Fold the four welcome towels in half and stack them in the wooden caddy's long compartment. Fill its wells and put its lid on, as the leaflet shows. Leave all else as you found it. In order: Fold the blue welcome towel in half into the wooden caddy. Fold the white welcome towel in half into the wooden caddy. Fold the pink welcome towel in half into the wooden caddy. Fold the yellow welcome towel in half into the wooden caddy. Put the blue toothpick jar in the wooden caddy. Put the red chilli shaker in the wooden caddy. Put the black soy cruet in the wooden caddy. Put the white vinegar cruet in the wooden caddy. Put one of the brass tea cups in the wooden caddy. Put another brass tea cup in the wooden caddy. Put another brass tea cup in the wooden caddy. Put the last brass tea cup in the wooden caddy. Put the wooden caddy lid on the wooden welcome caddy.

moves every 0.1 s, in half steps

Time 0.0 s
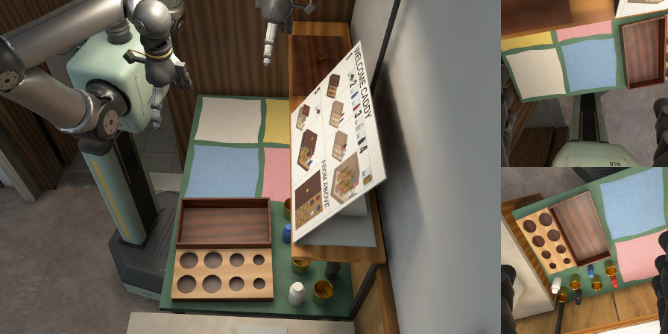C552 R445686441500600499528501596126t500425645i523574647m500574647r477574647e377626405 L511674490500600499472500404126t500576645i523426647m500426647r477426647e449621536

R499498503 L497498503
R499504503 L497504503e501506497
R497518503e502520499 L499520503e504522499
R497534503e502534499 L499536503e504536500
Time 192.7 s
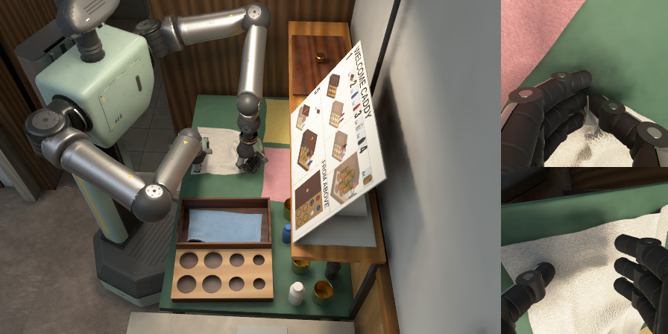C552 R446809502502586550504450586055t500463645i523536646m500536647r477535647e432726395 L494810493501600501417501445000t500512646i523498647m500495648r477496647e498697553

Lt500494500r500505500
Rt500495501 Lt500497499m500504498r500502500
Lt500493497i500503499m500507497r500503499
Lt500488494i500505497m500510495r500505497
Lt500484493i500507497m500512495r500507497
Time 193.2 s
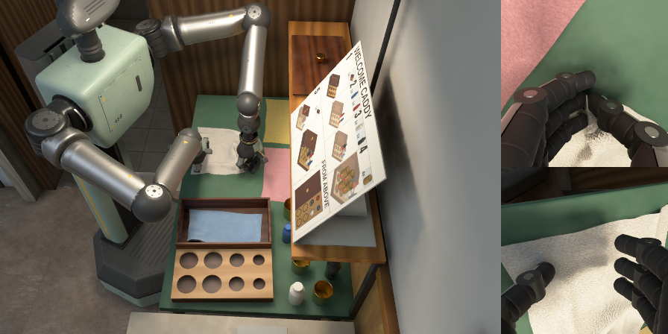C552 R446809502502586550504450586055t500463645i523536646m500536647r477535647e432726395 L494810493501600501417501445000t500511646i523501646m500495648r477500646e498697553

hold
hold
Lr500501499
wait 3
L499498498
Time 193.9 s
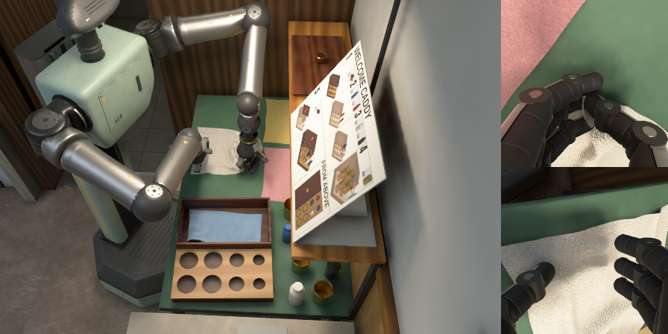C552 R446809502502586550504450586055t500463645i523536646m500536647r477535647e432726395 L494810493500600501417501445000t500508645i523507644m500494649r477504644e498697553

L500498496
L502498493
L503498490
L506498487
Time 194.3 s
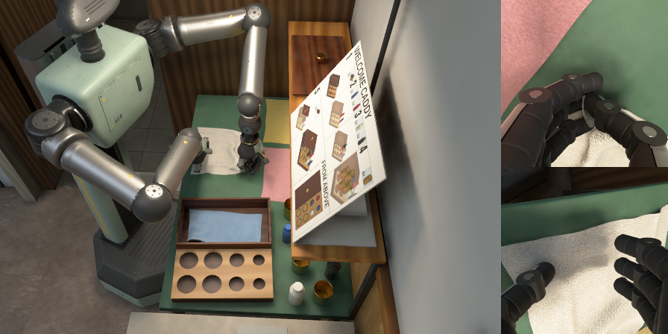C552 R446809502502586550504450586055t500463645i523536646m500536647r477535647e432726395 L495810492501600501417501445000t500508645i523507644m500494649r477504644e498697552

L507498485
L507498485
L505498485
L505496485
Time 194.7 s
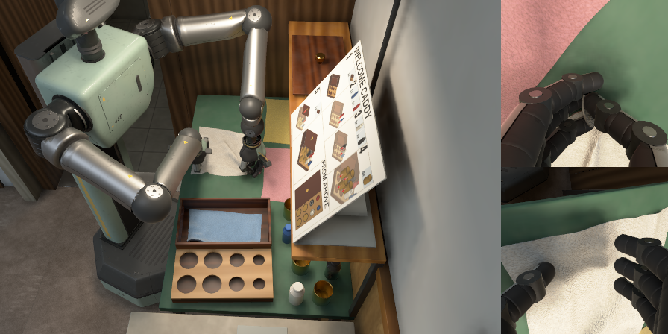C552 R446809502502586550504450586055t500463645i523536646m500536647r477535647e432726395 L497810488500600501417501445000t500508645i523507644m500494649r477504644e498697549

L506496487
L506498487
L505498490
L504498492
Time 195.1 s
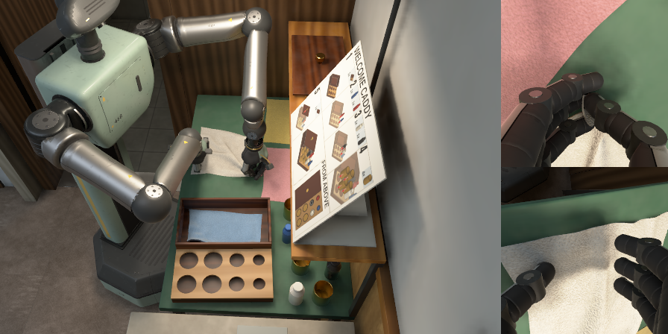C552 R446809502502586550504450586055t500463645i523536646m500536647r477535647e432726395 L499810486500600501417501445000t500508645i523507644m500494649r477505643e498697546

L502498493
L500498496
hold
hold
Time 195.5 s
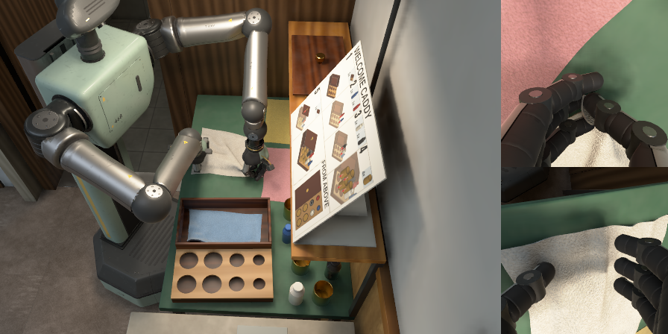C552 R446809502502586550504450586055t500463645i523536646m500536647r477535647e432726395 L499810485500600501417501445000t500508645i523507644m500494649r477505643e498697546

hold
hold
hold
hold
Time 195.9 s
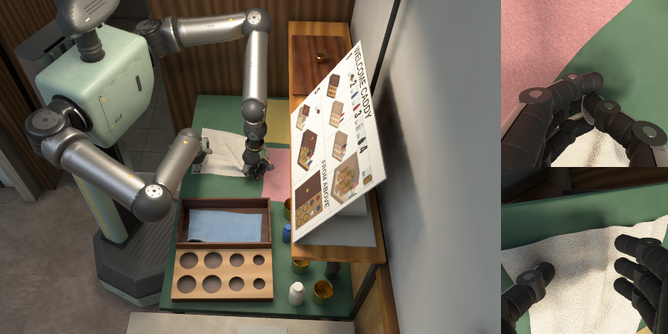C552 R446809502502586550504450586055t500463645i523536646m500536647r477535647e432726395 L499810485500600501417501445000t500508645i523507644m500494649r477505643e498697546

hold
hold
R492504496 L499498496500502500500
R493504492 L499498492500504500500
R492504484 L496498484500506500500
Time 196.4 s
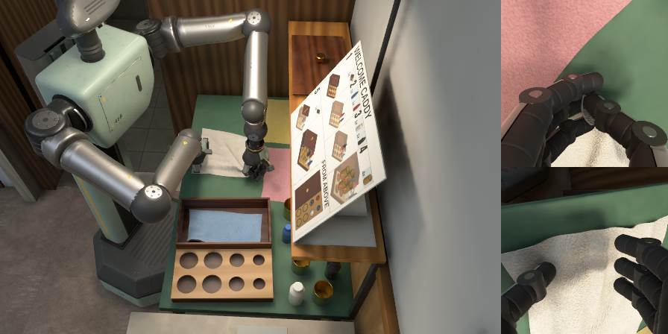C552 R446809501502586550504450586054t500464645i523536646m500536647r477535647e432726395 L499810484500600501416501446000t500508645i523507644m500494649r477505643e498697545

R492502479 L495500481500508500500
R495502474 L495500476500510500500
R496502472 L496498474500512500500
R495502470 L496498474500512500500
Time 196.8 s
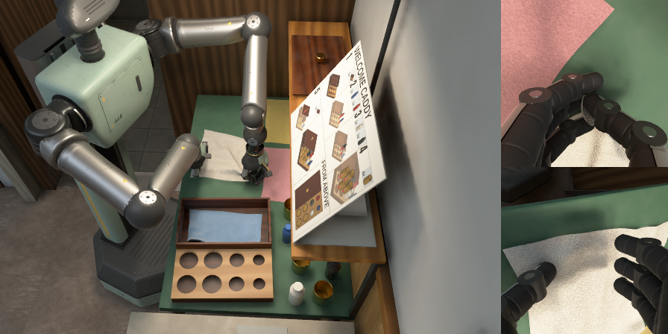C552 R446809497502586551504449586054t500464645i523536646m500536647r477535647e429726391 L499810479500600501412500453000t500508645i523507644m500494649r477505643e498697540

R493502471t500493500 L496498474499514498500
R494502472 L497498475499512498500
R494502472 L495498476500512500500
R496502472 L495500476500512500500
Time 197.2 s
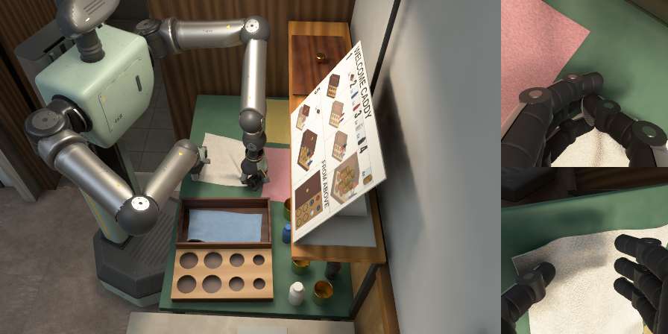C552 R445809491502586551504449586054t500463645i523536646m500536647r477535647e425725386 L499810473500600501408500462000t500508645i523507644m500494649r477505643e497697535

R496504472 L496500474500512500500
R496504472 L496498474500512500500
R495502470t500493501 L497498475498512501500
R493502471 L497500475498512501500
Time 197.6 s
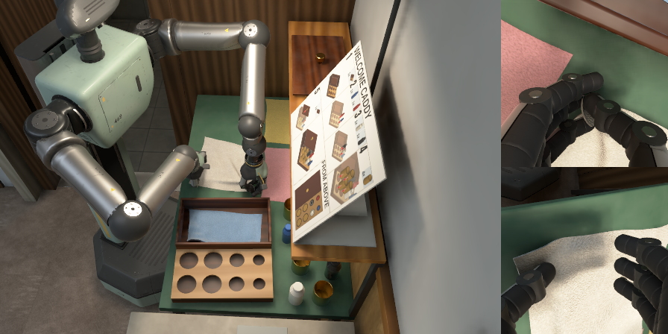C552 R445809485502586551504449586054t500463645i523536646m500536647r477535647e421724382 L498810468500600500404500470000t500508645i523507644m500494649r477505643e496697530

R494502472e482492481 L495500476500512500500
R495504474e482494481 L496498478500512500500
R495504476e483496483 L497498482499510498500
R496502482e487498488 L497498486499508498500
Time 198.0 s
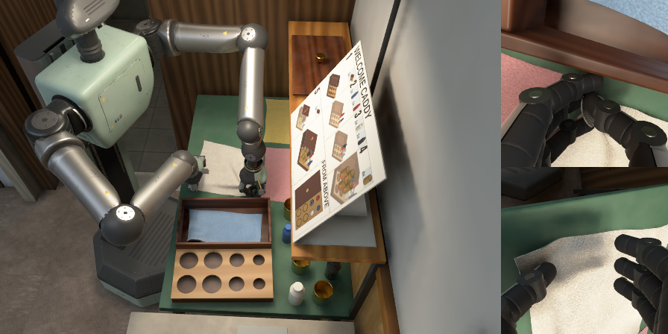C552 R445809480502586551504449586053t500464645i523536646m500536647r477535647e418723378 L498810463500600500402500479000t500508645i523507644m500494649r477505643e495697525

R497502486t500492501e490500491 L498500490
Re497500497 L499500496500502500500
Rt500492501
hold
Rt500491500 L500498500
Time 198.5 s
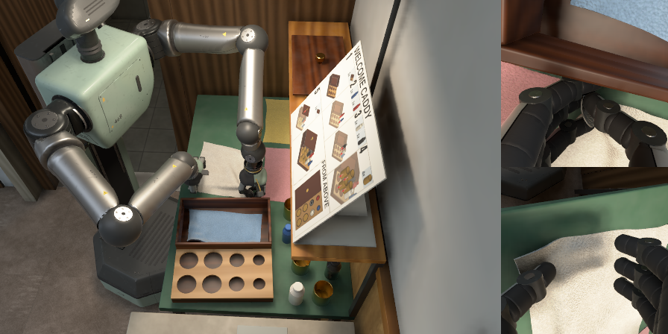C552 R445809479502586551504449586054t500464645i523536646m500536647r477535647e417722377 L498810462500600500402500480000t500508645i523507644m500494649r477505643e495698524

Li500499500m500513494
Lt500494496i500493502m500507496r500494502
Lt500506499i500481503m500494497r500482503
Rt500492501 L498498501t500514500i500477503m500486498r500477503
Lt500516501i500482501m500486498r500480502
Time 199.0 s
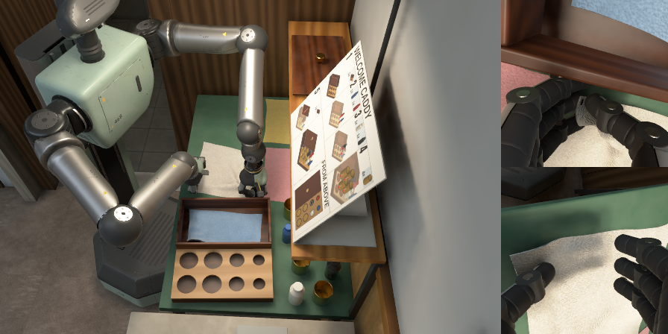C552 R445809479502586551504449586055t500463644i523536646m500536647r477535647e417722377 L498810462500600500402500480004t500512644i523493646m500489647r477492646e495698524

Li500486500m500488499r500487501
Lt500506500i500492500m500495499
Lm500498500
hold
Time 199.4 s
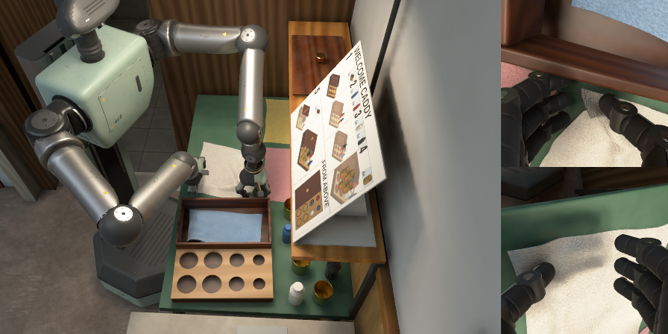C552 R445809479502586551504449586055t500463645i523536646m500536647r477535647e417722377 L498810462500600500402500480027t500523645i523480646m500478646r477479647e495698524

hold
hold
R497498499t500491501i500502500m500502500r500502500 L498492501t500502500i500498500m500499500r500498500
R496490500t500488501i500504500m500504500r500504500 L498482501t500505500i500494500m500495500r500494500
R496480501t500488500 L499472503t500509500i500491500m500492500r500491500
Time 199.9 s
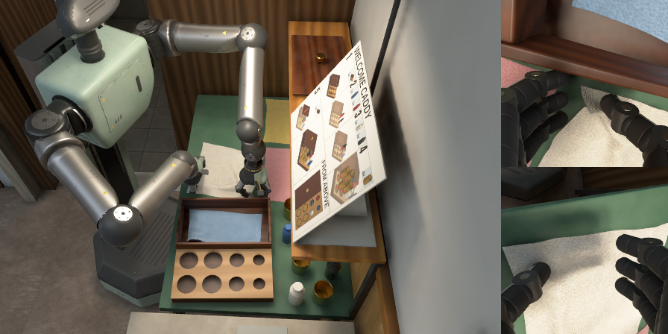C552 R445808479502586550504450586063t500456646i523538646m500538647r477537647e417722377 L498808462500600500402500480031t500525645i523476646m500476647r477476647e495697524

R498472505 L498466505t500511500i500489500m500489500r500489500
R498472507t500501500 L498466507t500512500i500488500m500488500r500488500
R499478509497500499500t500505500 L497472510500496500500t500512500i500489500m500489500r500489500
R502486512492504501500t500507500 L498480511500486500500i500492500m500492500
